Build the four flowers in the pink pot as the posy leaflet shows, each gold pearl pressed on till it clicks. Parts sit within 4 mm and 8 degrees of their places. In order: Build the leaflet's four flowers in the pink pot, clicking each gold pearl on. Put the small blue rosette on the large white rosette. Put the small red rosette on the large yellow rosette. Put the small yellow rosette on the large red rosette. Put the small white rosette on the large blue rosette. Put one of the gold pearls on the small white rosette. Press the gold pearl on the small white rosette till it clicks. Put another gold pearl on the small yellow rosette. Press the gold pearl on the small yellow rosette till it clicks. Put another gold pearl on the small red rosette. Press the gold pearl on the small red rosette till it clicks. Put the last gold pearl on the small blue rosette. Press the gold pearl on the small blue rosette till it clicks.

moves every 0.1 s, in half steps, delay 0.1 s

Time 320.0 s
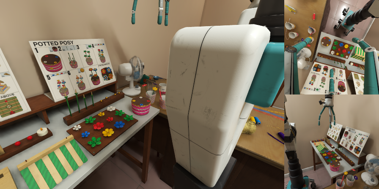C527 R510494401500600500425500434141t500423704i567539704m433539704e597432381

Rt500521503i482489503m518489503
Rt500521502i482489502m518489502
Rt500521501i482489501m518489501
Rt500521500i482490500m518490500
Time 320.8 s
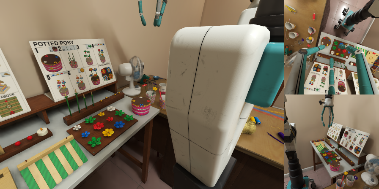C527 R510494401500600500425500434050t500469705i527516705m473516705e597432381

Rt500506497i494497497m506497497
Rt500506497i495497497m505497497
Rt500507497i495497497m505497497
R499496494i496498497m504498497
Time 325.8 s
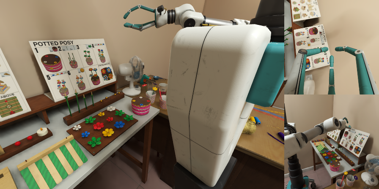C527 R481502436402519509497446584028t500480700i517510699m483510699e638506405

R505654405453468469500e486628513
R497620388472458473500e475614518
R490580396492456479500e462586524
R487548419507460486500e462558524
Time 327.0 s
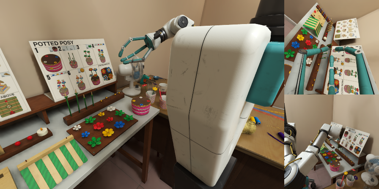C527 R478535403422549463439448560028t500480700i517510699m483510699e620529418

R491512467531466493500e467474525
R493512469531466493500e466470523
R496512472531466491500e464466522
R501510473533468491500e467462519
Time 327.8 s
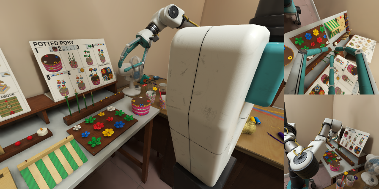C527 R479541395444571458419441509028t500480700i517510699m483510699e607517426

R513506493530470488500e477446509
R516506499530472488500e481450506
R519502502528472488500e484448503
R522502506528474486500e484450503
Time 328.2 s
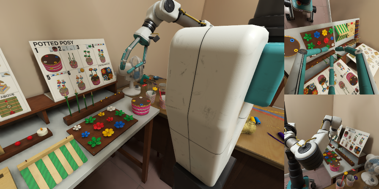C527 R482543395456582463416448484028t500480700i517510699m483510699e602508427

R522500510528474486500e485448499
R523498512528476486500e491446496
R525494513526478486500e495450495
R526494515523480485500e496448493
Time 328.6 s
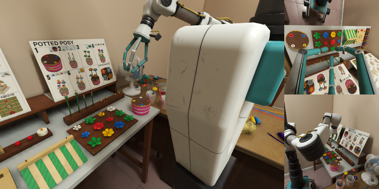C527 R487544398468590471416459464028t500480700i517510699m483510699e599498427

R526492519521480485500e494448491
R529492521521482485500e500454490
R529488521521484485500e500458490
R529486521519486486500e501456487
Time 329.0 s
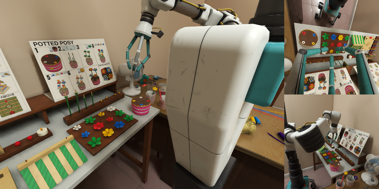C527 R493543403478595480418471451028t500480700i517510699m483510699e598490426

R528486519518486486500e501460487
R526486519516488487500e503462487
R526486519516488487500e505464487
R526484519514490489500e505468487
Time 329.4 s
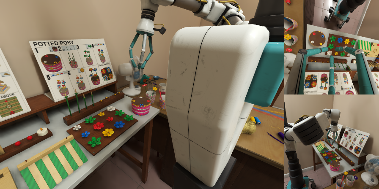C527 R498541407487598487420482442028t500480700i517510699m483510699e598482424

R526484517514490489500e507470486
R524484515512492489500e508476488
R521484514510494490500e506478489
R519484512509494492500e508480488
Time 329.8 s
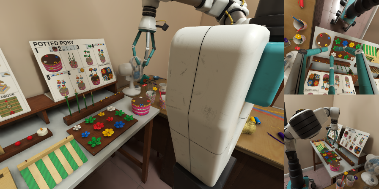C527 R503539411494600494423491437028t500480700i517510699m483510699e598477421

R519486510509494492500e508482490
R518488508507496492500e506484491
R516490507507496492500e507488492
R511490506e507494494
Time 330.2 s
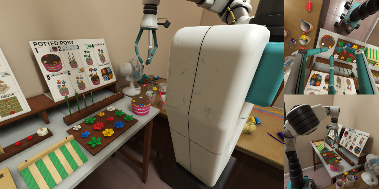C527 R507537414498600498424497435028t500480700i517510699m483510699e598473419

R509492504504498497500e509498496
R506492501e507498496
hold
R502496498502500498500
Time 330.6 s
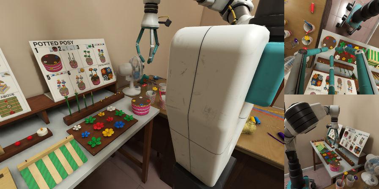C527 R508536415499600499425499434028t500480700i517510699m483510699e599472419

hold
hold
hold
R465488497500496500500
R430480498500492500500
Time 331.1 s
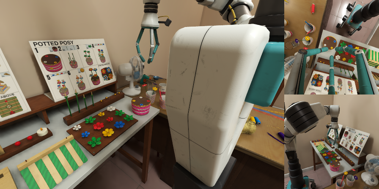C527 R508536415500600500425500434028t500480700i517510699m483510699e597471419

R391490498500488500500
R373506498500486500500e388478509
R367526497500482502500e381488509
R369536499502478502500e381500507
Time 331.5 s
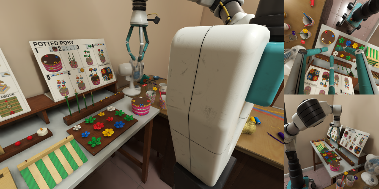C527 R490536415501600499430500429028t500480700i517510699m483510699e577466420

R371546501502474502500e383514506
R373552500500472502500e382524504
R375558500501470504500e386532502
R379564499501468504500e387540499
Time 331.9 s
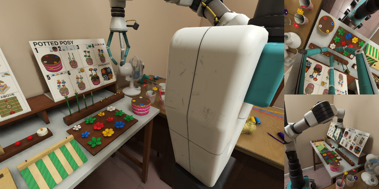C527 R468544416501600499442500419028t500480700i517510699m483510699e556469420

R384570500503470504500e391546494
R387576499502472502500e392552490
R394586500500474502500e399560488
R402594498500478502500e405564485
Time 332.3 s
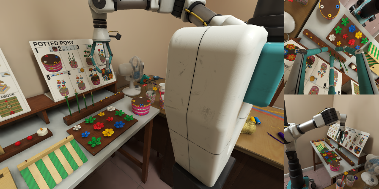C527 R447557416501600500457500410028t500480700i517510699m483510699e536477419

R416606499500482502500e417570487
R430612498502486502500e430570486
R453608498503490504500
R473592498
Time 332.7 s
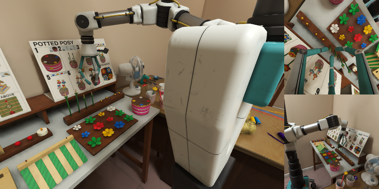C527 R433575417501600500467500406028t500480700i517510699m483510699e522489416

R489560498
hold
hold
hold
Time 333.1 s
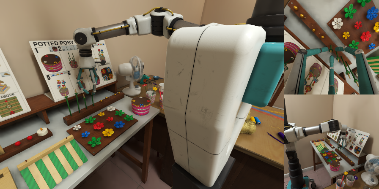C527 R430585417500600500469500405028t500480700i517510699m483510699e521493416

R498516500500500500500
R496534503
R496544503
R498540500e487524499
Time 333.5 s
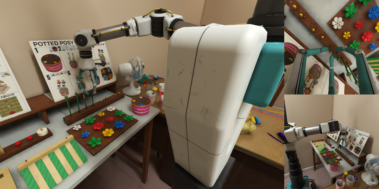C527 R430589417500600500469500405028t500480700i517510699m483510699e520496417

R500530498e491514498
R502522498
hold
R500504498
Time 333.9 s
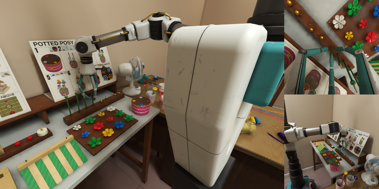C527 R430595417500600500469500405028t500480700i517510699m483510699e519498416

R500500498
hold
hold
hold
Rt500510500i491495501m509495501
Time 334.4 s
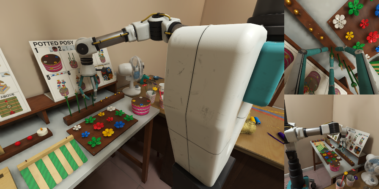C527 R430595418500600500469500405028t500480700i517510699m483510699e519498417

hold
Rt500509499i491495500m509495500
hold
Rt500502500
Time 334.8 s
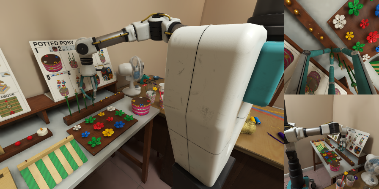C527 R430595418500600500469500405006t500491699i508505700m492505700e519498416

hold
hold
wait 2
R501462496
R501426496
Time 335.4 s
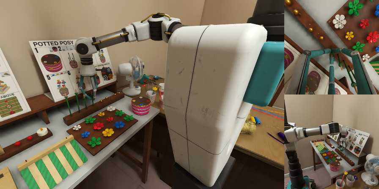C527 R430595418500600500469500405005t500491700i508505700m492505700e520498417

R501388496e509448494
R508376498e515440493
R536384505500502500500
R570404512500506500500
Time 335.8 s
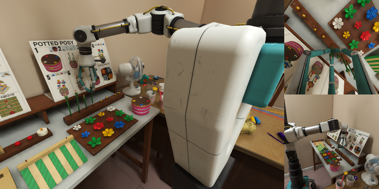C527 R431577418499600500469500405005t500491700i508505700m492505700e524488416

R606434517500510498500
R621454522500512498500e616466537
R629470522500514498500e622472534
R631478521500518498500e627478529
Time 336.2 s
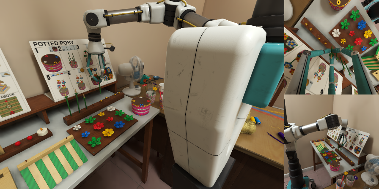C527 R448566421499600501463500407005t500491700i508505700m492505700e543481423

R633486521500520498500e628488524
R633492521500520498500
R634496523500516498500
R634502523500514498500
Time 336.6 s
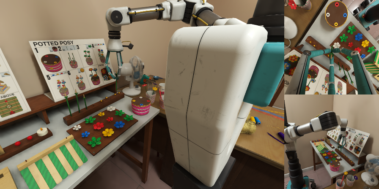C527 R471564426499600501453500412005t500491700i508505700m492505700e566479426

R632510523500512498500e631522503
R627518520500510498500e626530498
R606532517e605534496
R578540510e575532497
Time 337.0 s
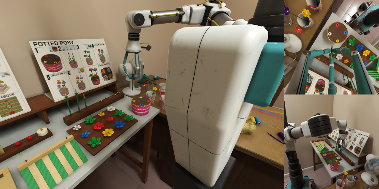C527 R494566430499600501447500415005t500491700i508505700m492505700e588484427

R542532505500500498500e543526499
R516516501e518514500
R504504497
hold
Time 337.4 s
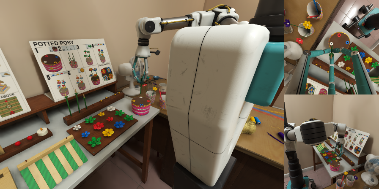C527 R502571431500600500447500415005t500491700i508505700m492505700e593487426

hold
hold
R500506498504500497500
R500516498505500495500
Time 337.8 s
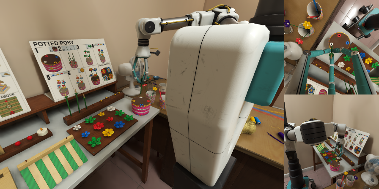C527 R502572431500600501447501415005t500491700i508505700m492505700e592487426

R500524498
R497524496504500497500
R500522498
R499520496
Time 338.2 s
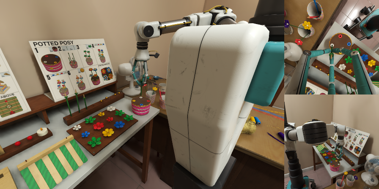C527 R502576432502600503447503415005t500491700i508505700m492505700e591487427

R500520498
R500522498
R502534498
R501546496e497518505
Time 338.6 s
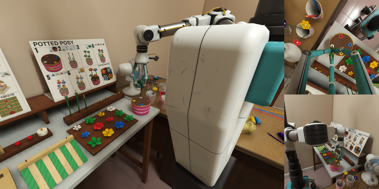C527 R502581432503600503447504415005t500491700i508505700m492505700e590490428

R499550496e497516505
R499544496
R500526498
hold
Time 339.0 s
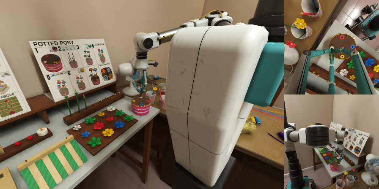C527 R502589432503600503447504416005t500491700i508505700m492505700e589492429

hold
hold
Rt500491500i509505500m491505500
hold
R499498496t500491500
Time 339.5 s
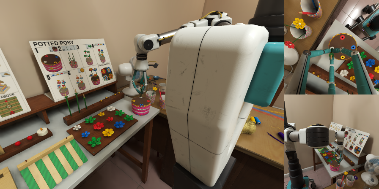C527 R502589432502600503447504416014t500487700i512507700m488507700e589492429

hold
hold
Ri501500500m499500500
hold
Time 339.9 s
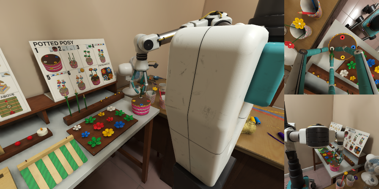C527 R502589432502600503447504416026t500481700i517510700m483510700e589492429

hold
hold
R500460498
R497424496
